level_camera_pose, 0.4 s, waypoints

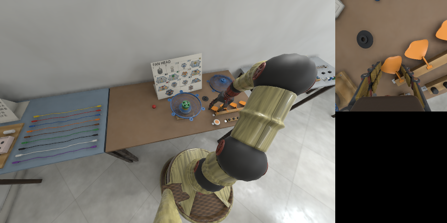R 383 766 490, -14 99 6, 93 15 -34, 61. Base. Camera 792, 0 86 51, 100 0 0
R596692372486599506593515466061 B500500500

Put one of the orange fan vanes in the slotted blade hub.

R596691372484598510593518467052
